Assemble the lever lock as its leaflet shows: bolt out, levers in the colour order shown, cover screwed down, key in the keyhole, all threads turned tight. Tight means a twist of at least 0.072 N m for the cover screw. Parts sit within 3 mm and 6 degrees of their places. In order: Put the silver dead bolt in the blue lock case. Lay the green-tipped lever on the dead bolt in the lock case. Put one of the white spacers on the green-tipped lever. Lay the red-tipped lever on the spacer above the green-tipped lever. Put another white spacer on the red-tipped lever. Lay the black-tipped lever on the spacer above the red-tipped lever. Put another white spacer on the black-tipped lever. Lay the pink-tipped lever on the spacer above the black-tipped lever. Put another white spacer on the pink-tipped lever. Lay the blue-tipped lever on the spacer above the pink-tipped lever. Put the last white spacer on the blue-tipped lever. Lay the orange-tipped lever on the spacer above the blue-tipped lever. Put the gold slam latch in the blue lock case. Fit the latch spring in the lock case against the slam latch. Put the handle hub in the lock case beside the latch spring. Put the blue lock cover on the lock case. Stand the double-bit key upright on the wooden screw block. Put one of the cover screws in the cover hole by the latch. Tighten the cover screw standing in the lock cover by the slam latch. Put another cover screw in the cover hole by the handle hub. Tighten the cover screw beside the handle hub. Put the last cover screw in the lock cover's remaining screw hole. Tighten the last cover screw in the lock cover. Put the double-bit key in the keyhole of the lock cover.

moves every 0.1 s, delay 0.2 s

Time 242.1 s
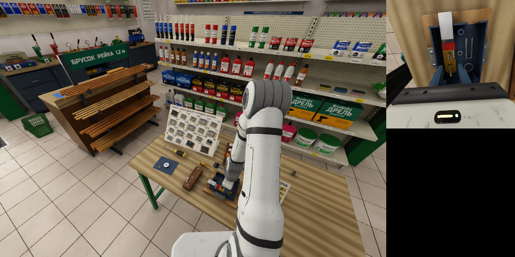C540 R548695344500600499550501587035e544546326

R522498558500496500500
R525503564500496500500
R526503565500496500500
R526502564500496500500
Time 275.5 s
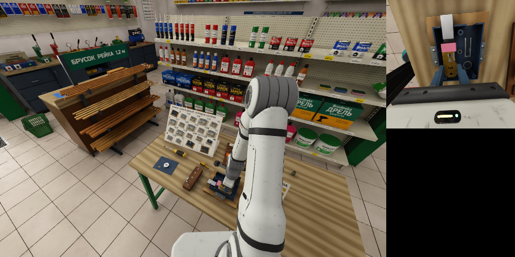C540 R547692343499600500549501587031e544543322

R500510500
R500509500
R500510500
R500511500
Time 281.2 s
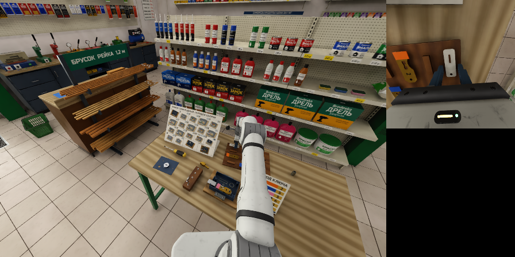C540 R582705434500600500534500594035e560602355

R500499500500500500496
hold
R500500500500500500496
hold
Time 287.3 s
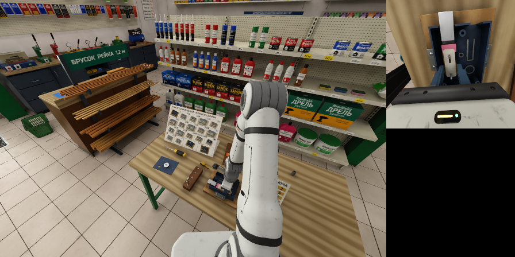C540 R547699343501600499550500587031e544548328

R522483520500498500508
R534492532500496500500
R542500539500495500503
R545503542500495500500
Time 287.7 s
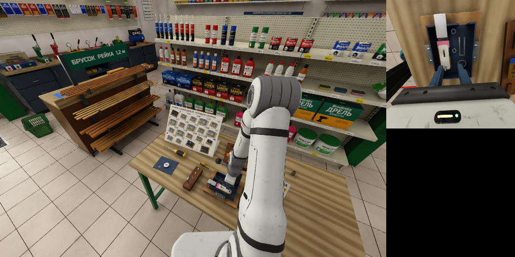C540 R552690348500600500548500588036e546542321

R546503542500495500500
R546503542500494500500
R545503542501494499500
R542503539501495499500
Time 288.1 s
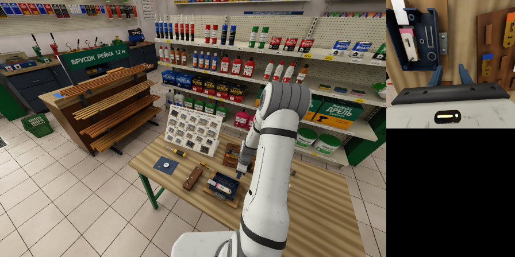C540 R570690365500600499541501591039e557549326

R536503534501496499500
R526507524
R516510514
R507511507
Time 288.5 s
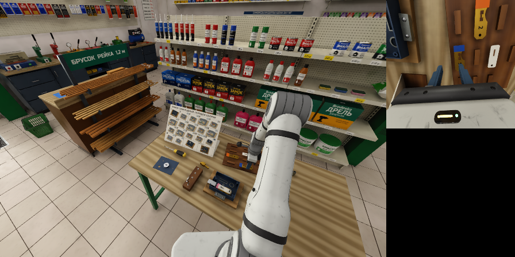C540 R588692382500600500534500594039e566558331

R501509502
R499506500
R499504500
R500502500
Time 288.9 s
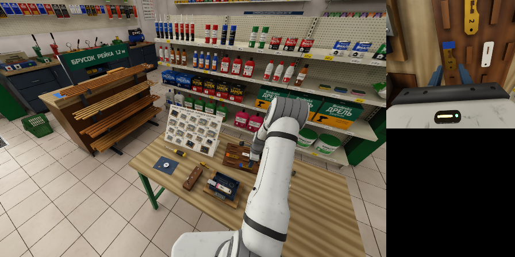C540 R592696386500600500534500594039e569563335

hold
hold
hold
hold
R500508500
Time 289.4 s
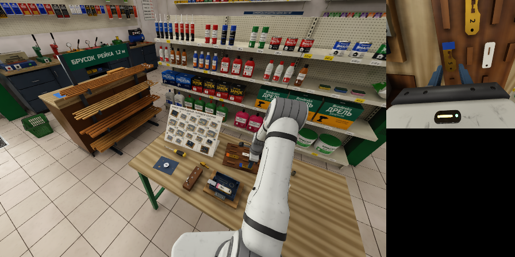C540 R592697386500600500534500594039e569564335

R500516500
R500517500
R500513500
R500507499
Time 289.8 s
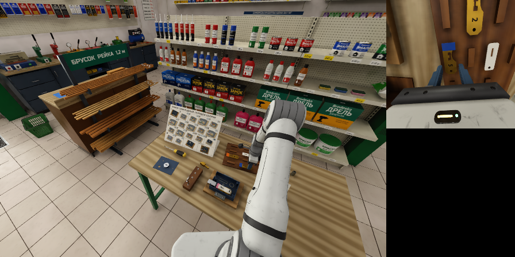C540 R592702386500600500534500594039e570566336

hold
R500500500
R500500500500500500496
hold
R500500500
hold
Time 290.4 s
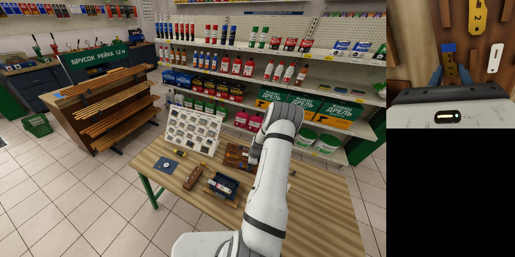C540 R592705386500600500534500594039e570569338

R500500500500500500496
hold
R500500500500500500496
hold
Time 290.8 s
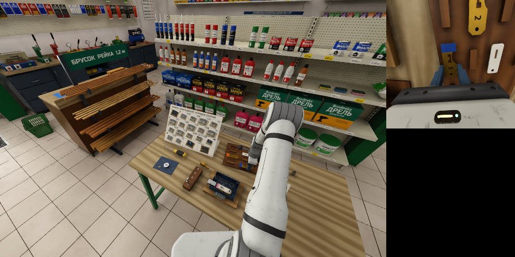C540 R592705386500600500534500594032e570569338

R500500500500500500496
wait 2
R500488500
R498477498500500500505
R487474488500501500500
R475478476500503501500
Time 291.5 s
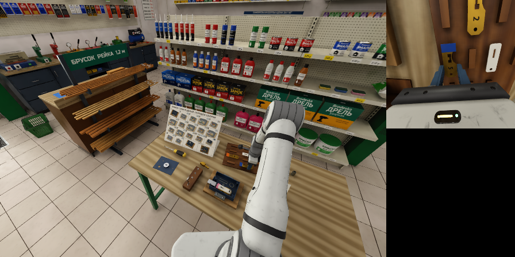C540 R592701386500600500534500594031e570568337

R465482467500504501500
R459486461499505500500
R456488458499505500500
R456489458499505501500
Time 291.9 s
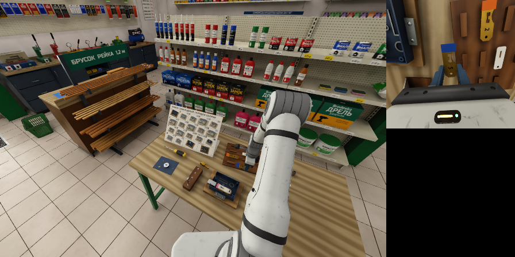C540 R580693375500600500538500592031e564556330

R456489459499506501500
R457488459499506501500
R459489462500505500500
R464491466500504500500
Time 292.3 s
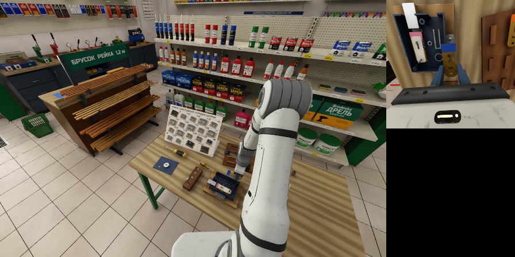C540 R561688357500600500546500589031e553545322

R474498476
R485506485
R494512494499500501500
R498514499
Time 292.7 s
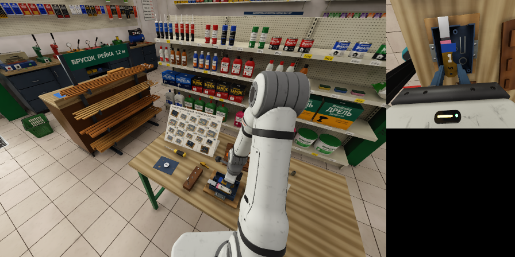C540 R548685344501600500550500587031e544538316

R500512500
R500508500
R500504500
R500502500
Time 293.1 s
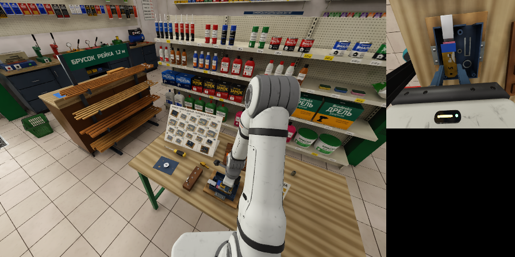C540 R547691343500600499550501587031e544542320

R500501500
hold
hold
hold
hold
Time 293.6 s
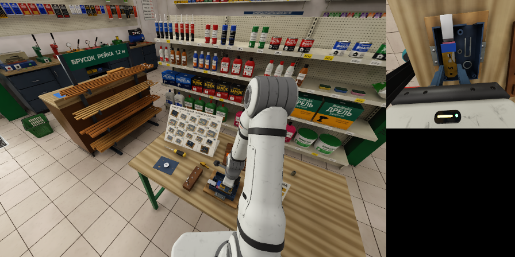C540 R547692343500600499550501587031e544543322

R500504500
R500508500
R500509500
R500509500
R500509500
R500509500
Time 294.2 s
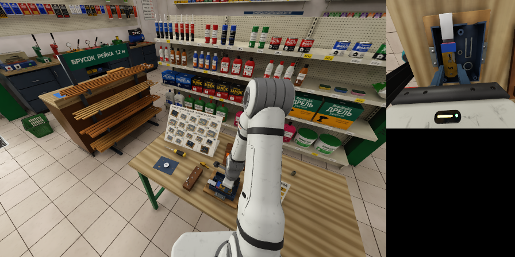C540 R547695343500600499550501587031e544545324

R500506500
R500503500
hold
hold
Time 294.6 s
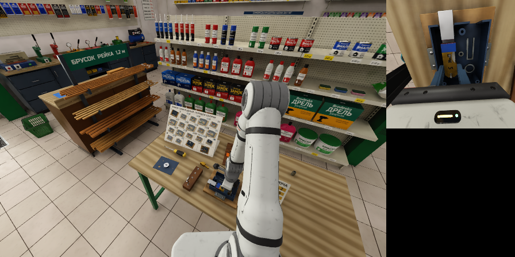C540 R547698343500600499550501587031e545548327

hold
R500500500500500500510
R500500500500500500504
hold
hold
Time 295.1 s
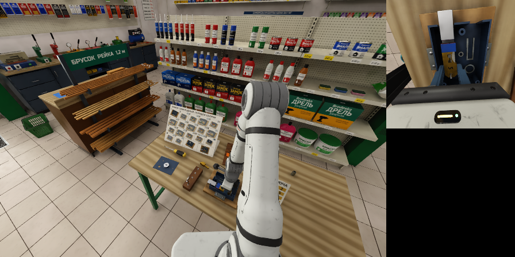C540 R547699343500600499550501587031e545548328

hold
hold
R500487499
R502475502
R512475515501499500500
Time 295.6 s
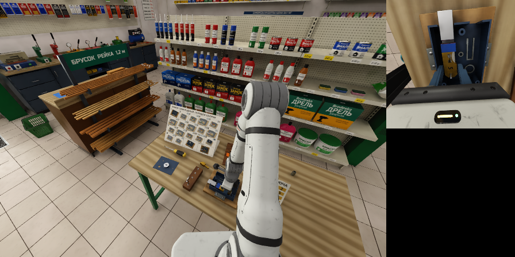C540 R547698343500600499550501587035e545548328

R525485531500498500500
R536495544500497500500
R541500551500496500500
R542502553500495500500
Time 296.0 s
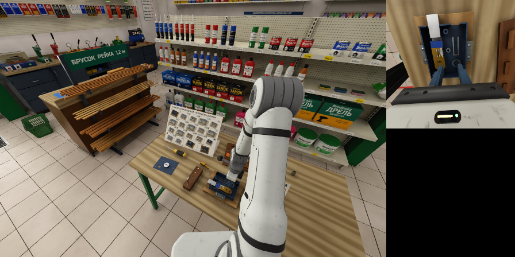C540 R554690352500600499548501588035e547543321

R543503553500496499500
R543503554501496499500
R542502554501495500500
R542502553501495500500
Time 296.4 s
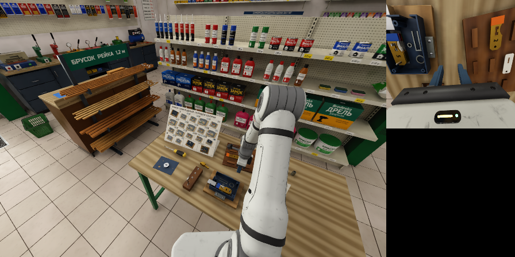C540 R573691375500600499542501591035e557551328

R542503553501496499500
R541503550501496499500
R537503545500497499500
R527507534501498499500
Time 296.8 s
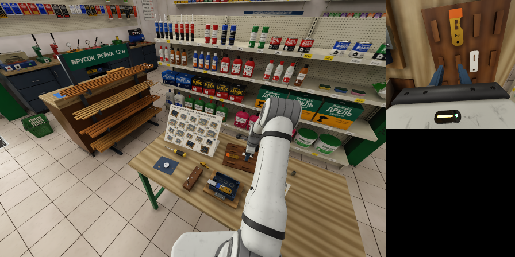C540 R591692398499600500536501593035e565564337

R515511521
R506511509501500500500
R502509503
R501506500
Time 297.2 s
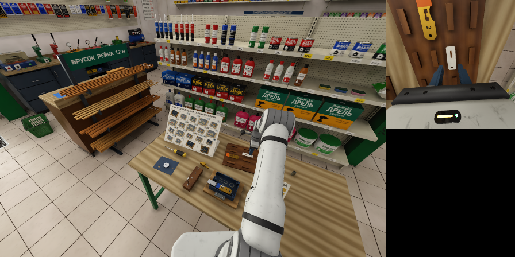C540 R601695411500600500533500594035e571578343

R500504500
hold
hold
hold
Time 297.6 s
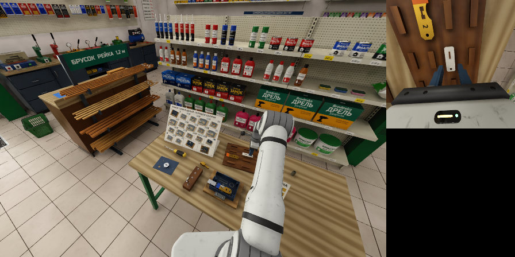C540 R601698411500600500534500594035e572581344

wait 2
R500508500
R500516500
R500517499
R500512499
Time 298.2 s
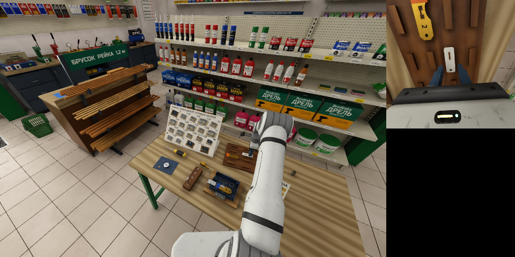C540 R601700411500600500534500594035e572582345

R500506500
R500503500
hold
R500500499500500500496
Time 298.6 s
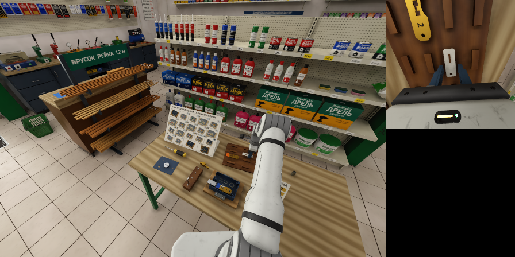C540 R601704411500600500534500594035e573585346

hold
hold
R500500500500500500496
R500500500500500500496
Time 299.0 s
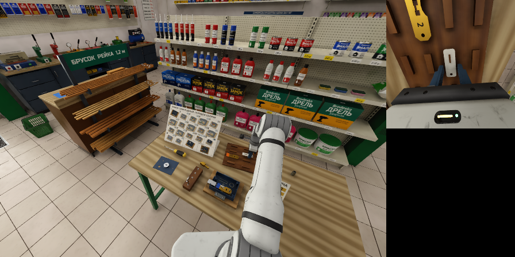C540 R601705411500600500534500594031e573586346

R499500500500500500496
R500499500500500500496
hold
R500499500500500500496
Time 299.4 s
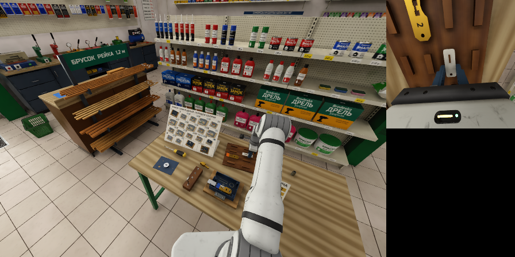C540 R601705411500600500534500594026e572586346

hold
R500500499500500500505
hold
R500500499
R500498499
R500487499
R497475497
R485474482500501500500
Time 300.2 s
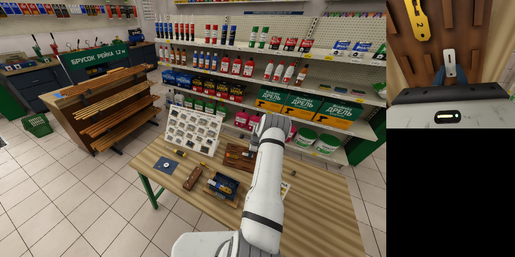C540 R601704411500600500534500594025e572585346

R472480466500503500500
R463486455500504500500
R459489449499504500500
R458491447499504501500
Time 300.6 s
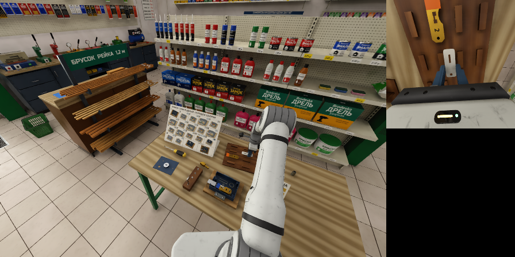C540 R595695403500600501536499593025e569572341

R458490447499504501500
R458490447499504501500
R457491448499504500500
R457491448499504500500
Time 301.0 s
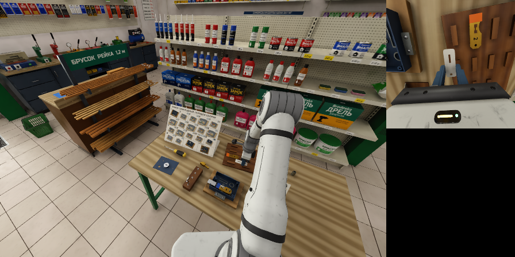C540 R577691381500600500541500591025e560555331

R458491448499504501500
R460491450499504501500
R464493455499504501500
R473499467
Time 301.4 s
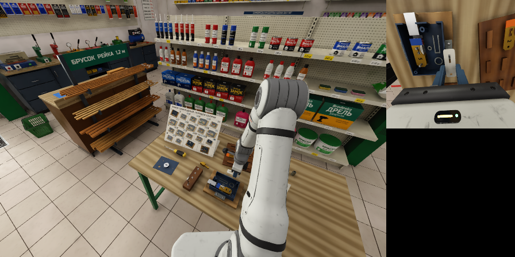C540 R559687359500600500547500588025e550543321

R484506480
R493512491
R497515498500500500500
R499512500
